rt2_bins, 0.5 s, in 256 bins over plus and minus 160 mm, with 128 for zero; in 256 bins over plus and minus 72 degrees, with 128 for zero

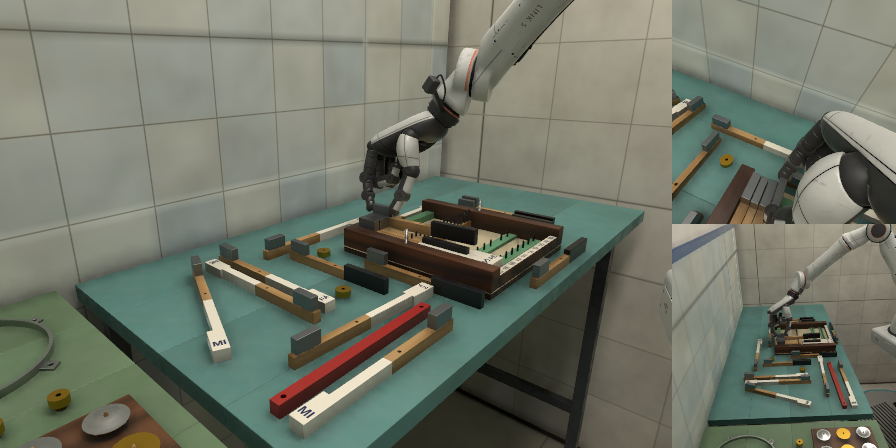R 632 -259 91, 7 34 -94, 94 -33 -5, 20, tips 21 37 177, 21 94 178, 9 63 93, -14 60 82, -30 58 75. Base. Camera 341 605 350, 39 -86 -31, -91 -41 -1

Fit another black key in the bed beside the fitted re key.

0 127 128 121 127 128 128 246 128 128 128 128 128 128 128 128 128 128 128 128 128 128 128 128 128 128
